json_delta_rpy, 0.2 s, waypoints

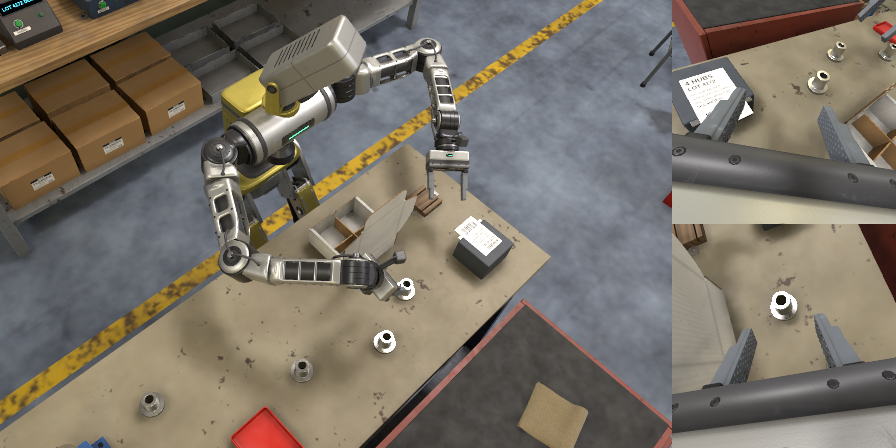R 569 -110 163, 10 63 -77, 99 -16 0, 63. L 500 196 173, 64 -62 -46, -69 -72 0, 78. Base. Camera 904 -787 1429, -35 45 -82, 71 70 8

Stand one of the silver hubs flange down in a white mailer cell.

{"right": {"position": {"x": 0.1, "y": 12.5, "z": -15.5}}, "left": {"position": {"x": 0.0, "y": 0.1, "z": 0.0}}, "base": {"forward": -0.1, "left": 0.0, "turn_left": 0.0}}
